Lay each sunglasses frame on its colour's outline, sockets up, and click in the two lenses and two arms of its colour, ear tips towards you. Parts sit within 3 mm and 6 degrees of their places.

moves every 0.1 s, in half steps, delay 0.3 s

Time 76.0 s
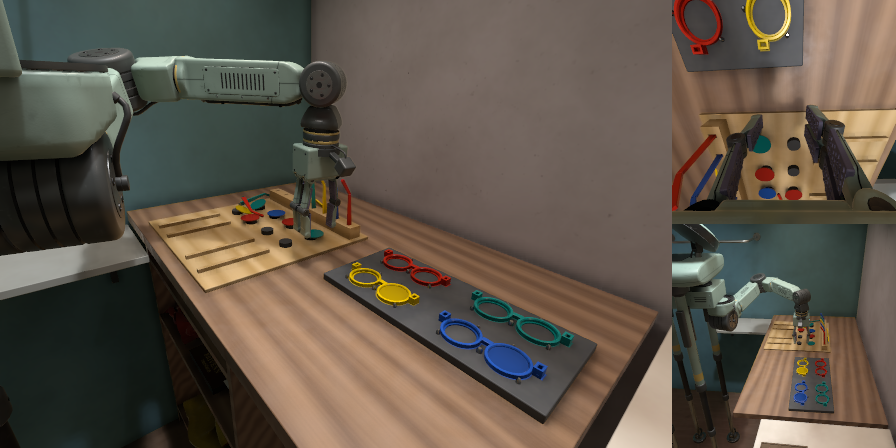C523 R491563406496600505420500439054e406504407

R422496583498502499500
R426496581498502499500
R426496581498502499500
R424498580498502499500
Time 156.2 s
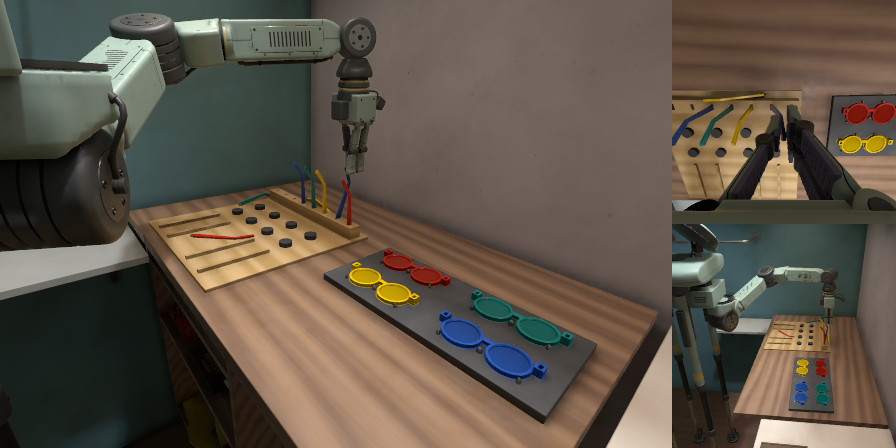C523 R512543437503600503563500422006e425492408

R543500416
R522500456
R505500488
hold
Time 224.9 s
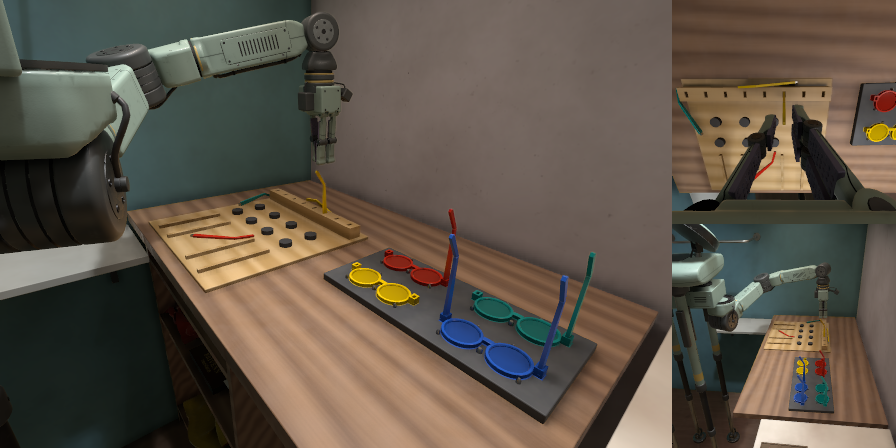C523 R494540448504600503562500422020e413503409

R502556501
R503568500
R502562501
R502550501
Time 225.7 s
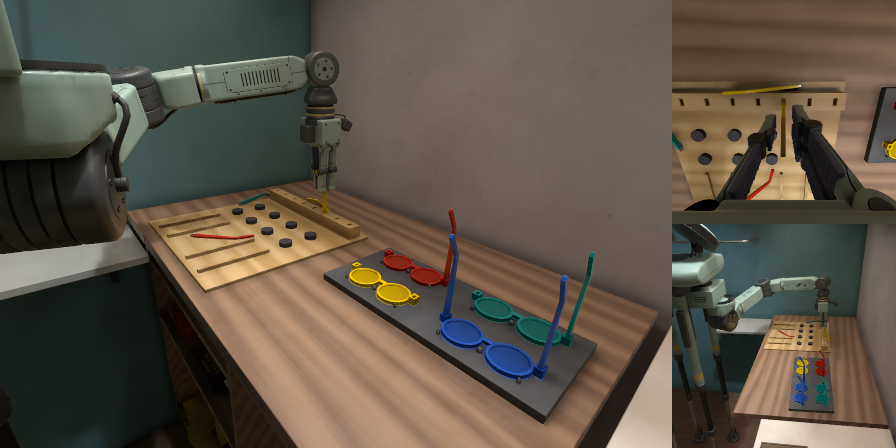C523 R494559449503600503563500422020e411512410

hold
hold
R500500500
hold
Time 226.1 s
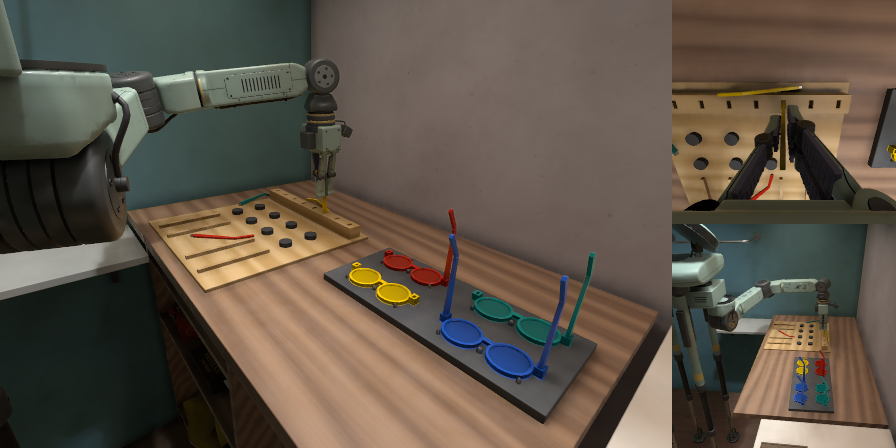C523 R494560449503600503563500422005e411512410

hold
R500494500
R500484500
R498466499
R498452496
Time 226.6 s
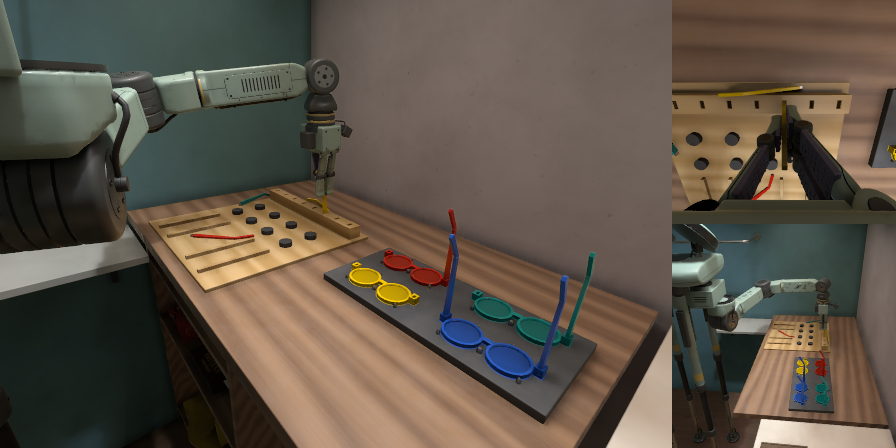C523 R494560449503600503563500422004e411512410

R501442490
R507440480
R523454451
R536468423499500502500
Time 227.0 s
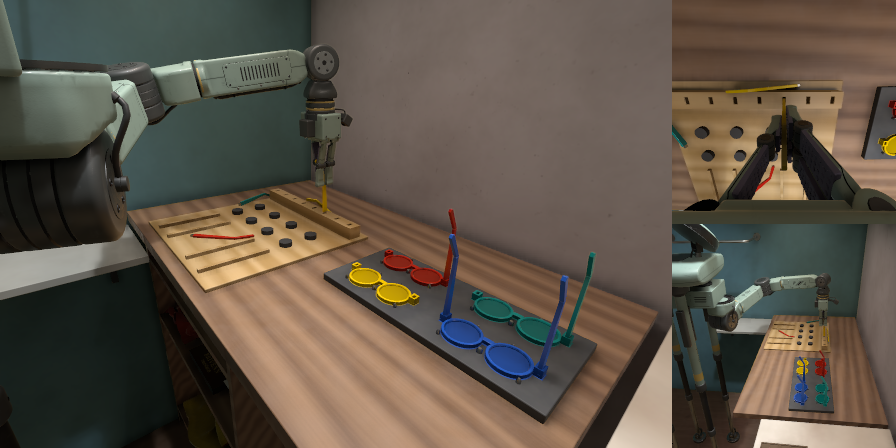C523 R494550448504600503562500422004e411507410

R545484407
R549492400497498500500e526490504
R549498400497498500500e530492505
R550500398e537490505
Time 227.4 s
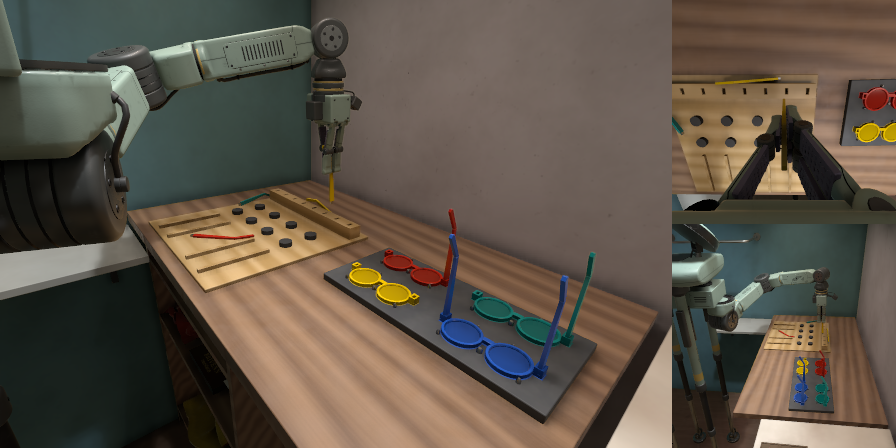C523 R501543433503600503563501422004e414502409

R550498398499500502500e543488505
R548498397e550484503
R550498398496498502500
R549500400
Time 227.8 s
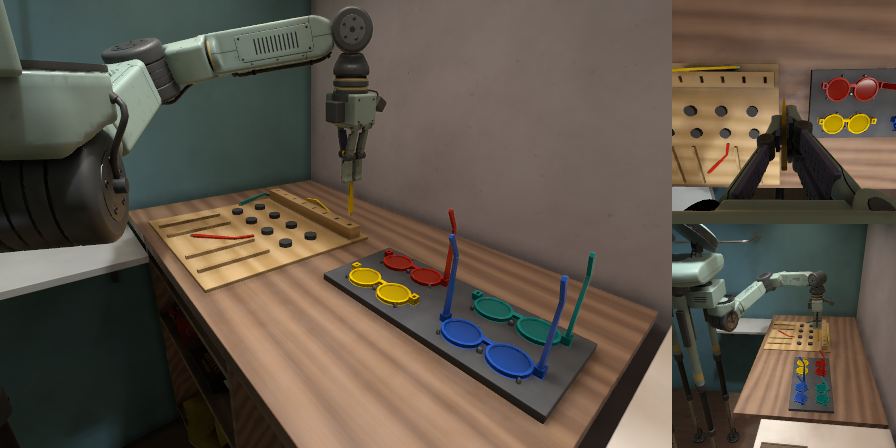C523 R510543415502600503563501423004e419500410

R550500398
R549500400499500502500
R550500398
R547502401497498500500
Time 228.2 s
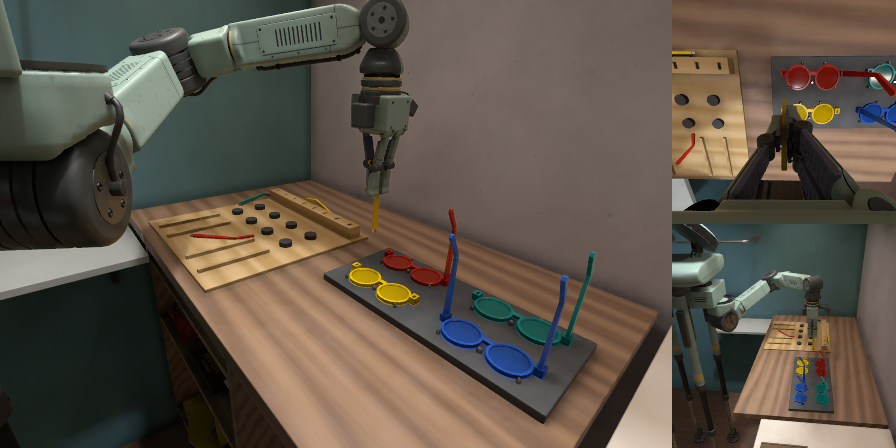C523 R522542390501600501564500423004e434495410

R544512408
R538522422
R524530450
R512532476
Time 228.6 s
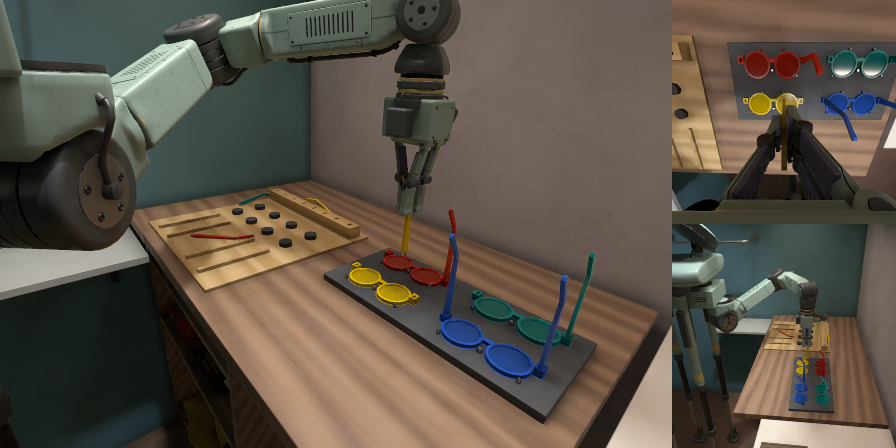C523 R531543369500600501565501424004e450491407

R502528494
R501518498
R502508501
hold
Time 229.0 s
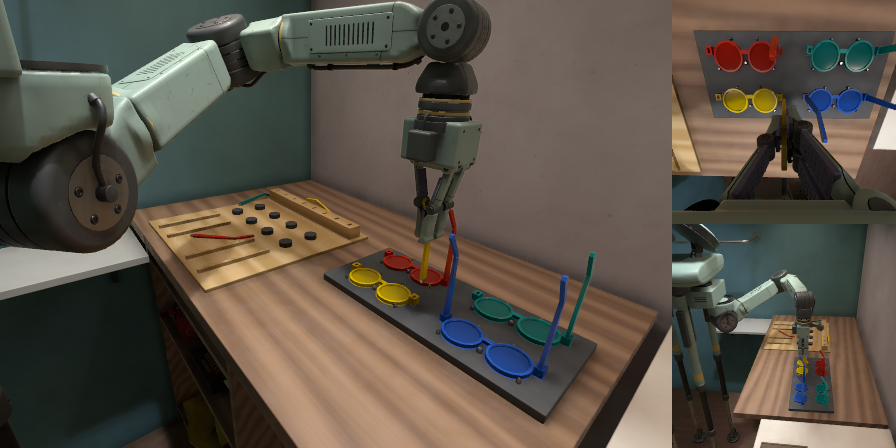C523 R535549362500600500565500424004e456492406

R499500502
hold
hold
hold
R497500503
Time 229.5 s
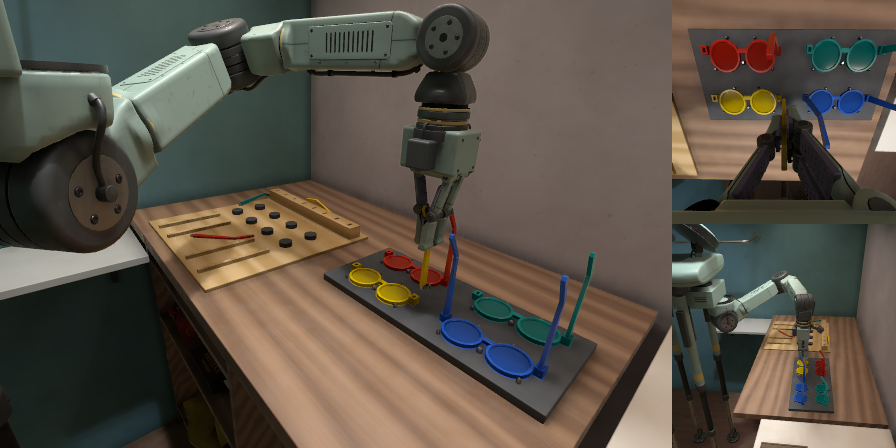C523 R535551362500600500565500424004e456493406

R495502506499500502500
R492506509
R491510511499502502500
R494514508
R497518503
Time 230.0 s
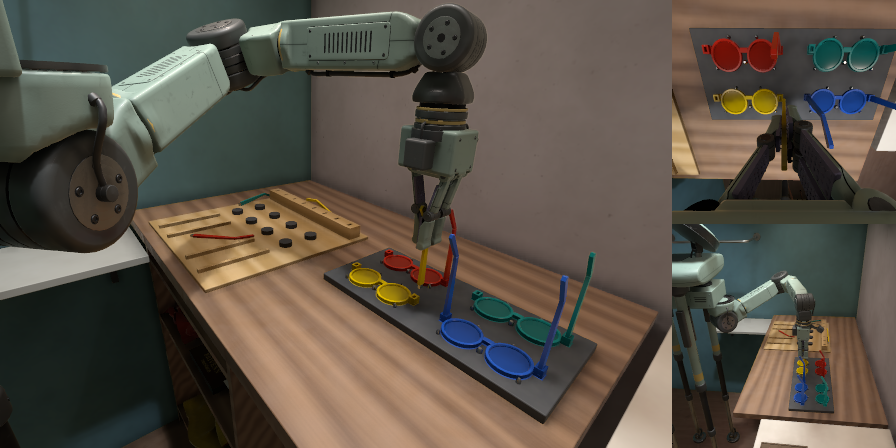C523 R534551363500600499565500424004e455493407

R499518502
R500516500
R500514500
R500512500
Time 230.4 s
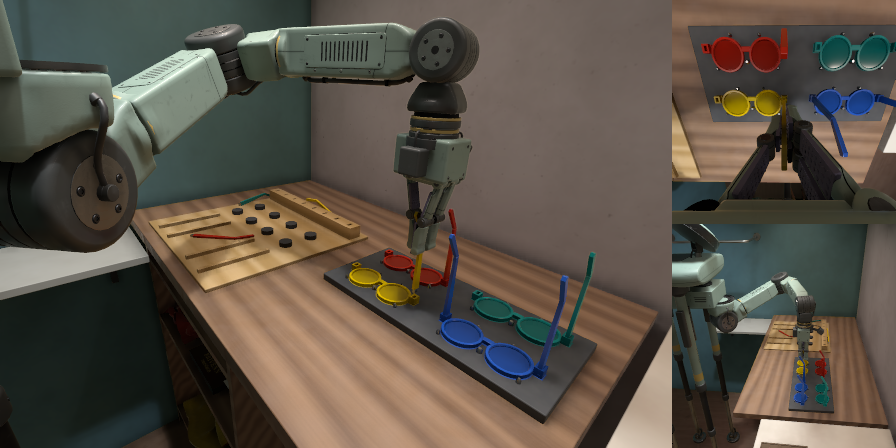C523 R533554364499600499564500423004e454495407

R500508500
hold
hold
R500504500e503510503
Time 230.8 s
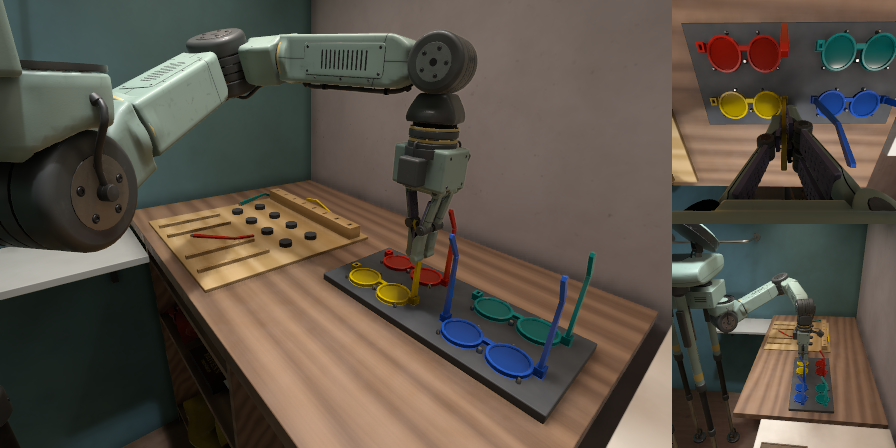C523 R533557364499600499564500423004e454496408

R500506500
R500508500499500502500
R500510500
R500512500
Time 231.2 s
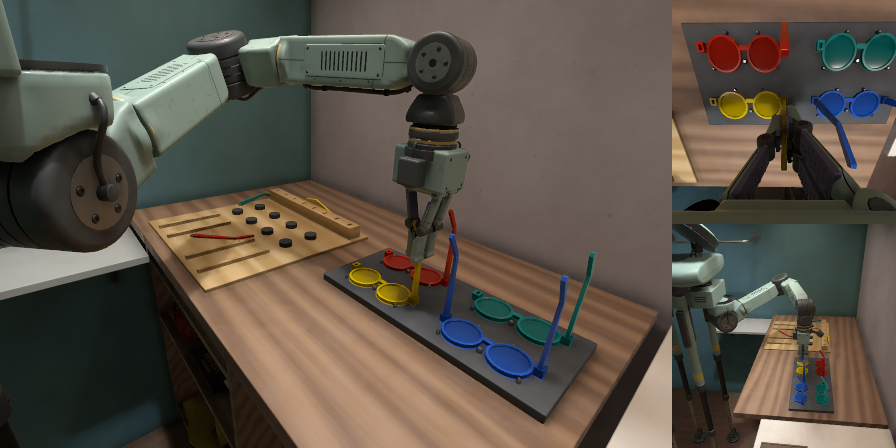C523 R533557364500600499564500423004e454497408

R499514502
R499516502
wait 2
R500508500
R500502500
R500496500
R500492500500500500500
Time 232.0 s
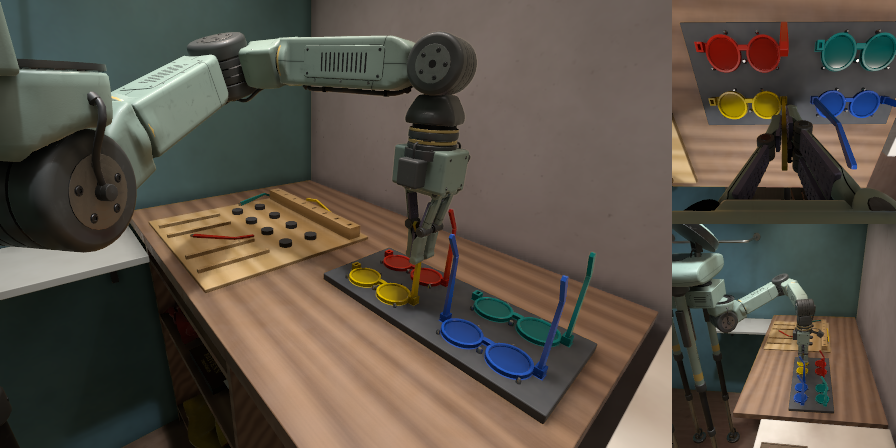C523 R533557364500600499564500423004e454497408

R500492500
hold
hold
hold
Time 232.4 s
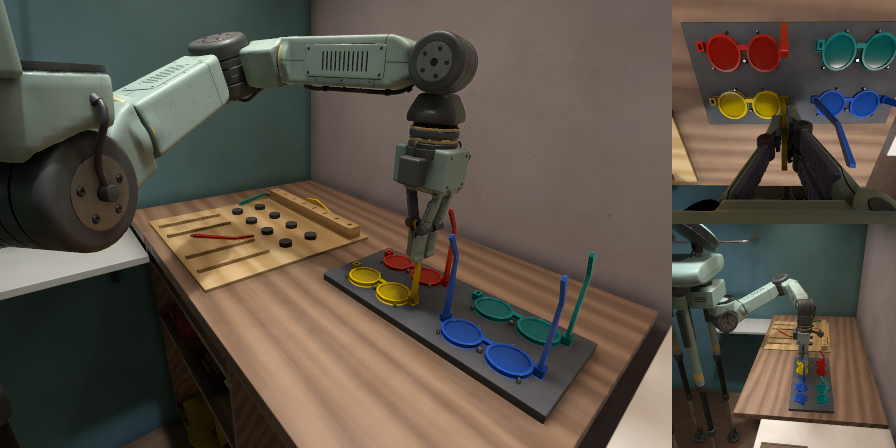C523 R533557364499600499564500423004e454497408

hold
R500502500
R498504499
R498506499
R500506500500500500514
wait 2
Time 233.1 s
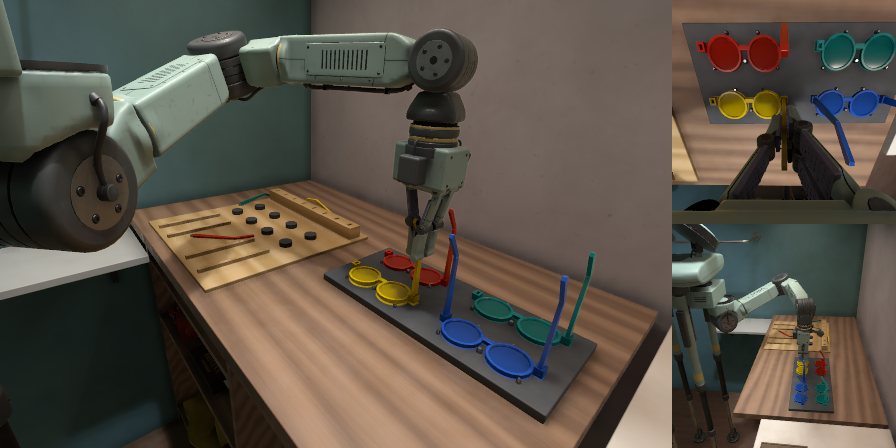C523 R533557364499600499564500423004e454497408

hold
hold
hold
hold
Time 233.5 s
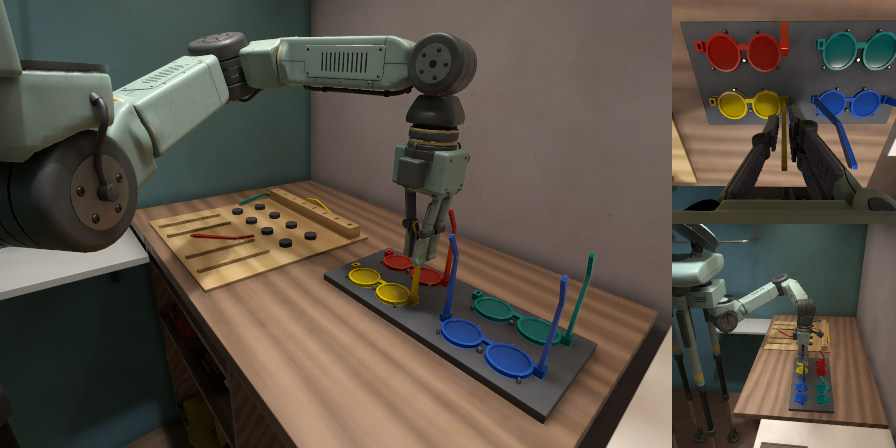C523 R533557364499600499564500423020e454497408

hold
R500494500
R500486500
R500468500
R500450500
R502430501
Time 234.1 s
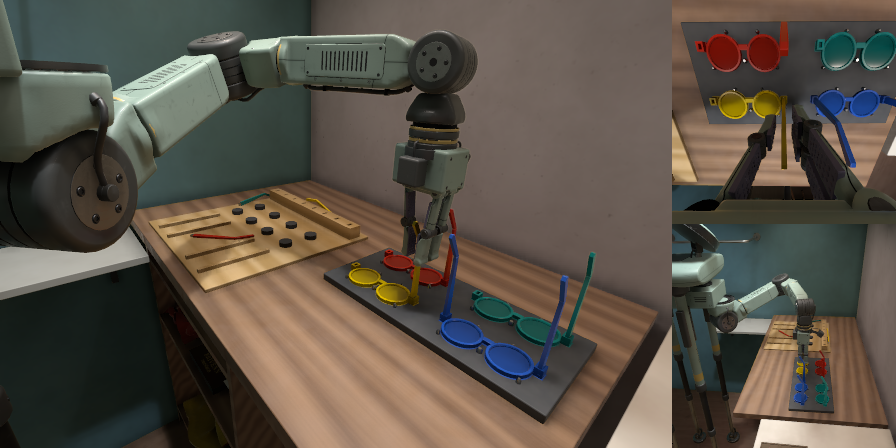C523 R533556364499600499564500423020e454496408

R500420506500498500500
R496432523500492500500
R489454543500484500500
R487482568502474501500
